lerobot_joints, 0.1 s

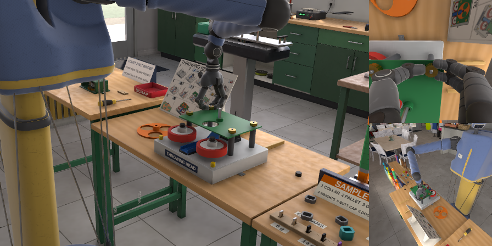R joints 81 35 -103 111 -75 -14 164, 645 -128 915, 0 0 -100, 100 2 0, 15, tips 0 -21 158, 15 14 159, -15 18 160. Torso joints 866. Base. Camera -516 -1518 1548, 55 75 -36, 81 -58 3
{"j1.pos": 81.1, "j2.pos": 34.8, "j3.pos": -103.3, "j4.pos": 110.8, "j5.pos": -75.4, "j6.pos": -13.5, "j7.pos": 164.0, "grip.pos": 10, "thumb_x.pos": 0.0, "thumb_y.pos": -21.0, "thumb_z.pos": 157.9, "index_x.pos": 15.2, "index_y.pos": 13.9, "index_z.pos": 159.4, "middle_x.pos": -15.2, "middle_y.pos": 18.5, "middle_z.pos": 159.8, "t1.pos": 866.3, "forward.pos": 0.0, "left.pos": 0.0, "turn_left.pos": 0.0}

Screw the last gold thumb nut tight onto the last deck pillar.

{"j1.pos": 83.0, "j2.pos": 34.3, "j3.pos": -105.8, "j4.pos": 110.9, "j5.pos": -73.6, "j6.pos": -12.5, "j7.pos": 164.6, "grip.pos": 0, "thumb_x.pos": 0.0, "thumb_y.pos": -19.5, "thumb_z.pos": 156.9, "index_x.pos": 15.2, "index_y.pos": 13.9, "index_z.pos": 158.8, "middle_x.pos": -15.2, "middle_y.pos": 16.5, "middle_z.pos": 158.8, "t1.pos": 865.4, "forward.pos": -0.1, "left.pos": 0.0, "turn_left.pos": 0.0}
